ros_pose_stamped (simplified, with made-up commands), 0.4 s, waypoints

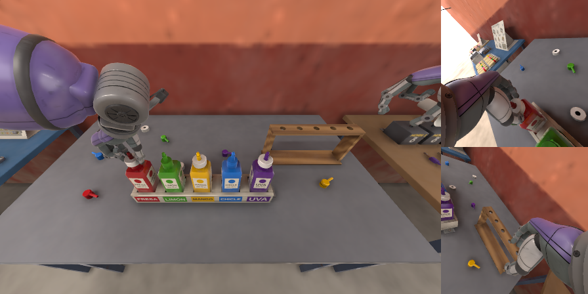R 489 -442 287, 0 0 -100, 87 49 0, 46, tips 15 16 124, 24 77 125, 6 77 125, -10 40 66. L 437 239 187, 0 0 -100, -32 -95 0, 35, tips 15 -20 125, 24 -70 125, 6 -70 125, -10 -41 66. Base. Head 0 45. Camera 177 0 486, 71 0 -71, 0 -100 0
right_pose: {position: {x: 0.4893, y: -0.4418, z: 0.2873}, orientation: {x: 0.505, y: 0.863, z: -0.001, w: 0.000}}
right_gripper: {position: 0.0459}
right_thumb: {thumb_x: 0.0145, thumb_y: 0.0161, thumb_z: 0.1239}
right_index: {index_x: 0.0235, index_y: 0.0770, index_z: 0.1253}
right_middle: {middle_x: 0.0060, middle_y: 0.0771, middle_z: 0.1252}
right_ring: {ring_x: -0.0099, ring_y: 0.0404, ring_z: 0.0657}
left_pose: {position: {x: 0.4371, y: 0.2388, z: 0.1874}, orientation: {x: 0.987, y: -0.160, z: -0.001, w: 0.002}}
left_gripper: {position: 0.0350}
left_thumb: {thumb_x: 0.0153, thumb_y: -0.0200, thumb_z: 0.1246}
left_index: {index_x: 0.0240, index_y: -0.0701, index_z: 0.1250}
left_middle: {middle_x: 0.0064, middle_y: -0.0698, middle_z: 0.1252}
left_ring: {ring_x: -0.0099, ring_y: -0.0406, ring_z: 0.0661}
base: {forward: 0.0000, left: 0.0000, turn_left: 0.000}
head: {pan: 0.000, tilt: 0.786}

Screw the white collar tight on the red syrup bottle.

right_pose: {position: {x: 0.4889, y: -0.4416, z: 0.2875}, orientation: {x: 0.505, y: 0.863, z: -0.001, w: 0.001}}
right_thumb: {thumb_x: 0.0141, thumb_y: 0.0158, thumb_z: 0.1239}
right_ring: {ring_x: -0.0099, ring_y: 0.0402, ring_z: 0.0655}
left_pose: {position: {x: 0.4357, y: 0.2392, z: 0.1867}, orientation: {x: 0.822, y: -0.569, z: -0.002, w: 0.001}}
left_gripper: {position: 0.0144}
left_thumb: {thumb_x: 0.0177, thumb_y: -0.0507, thumb_z: 0.1149}
left_index: {index_x: 0.0218, index_y: -0.0577, index_z: 0.1218}
left_middle: {middle_x: 0.0054, middle_y: -0.0565, middle_z: 0.1199}
left_ring: {ring_x: -0.0099, ring_y: -0.0407, ring_z: 0.0613}
base: {forward: 0.0002, left: 0.0000, turn_left: 0.000}
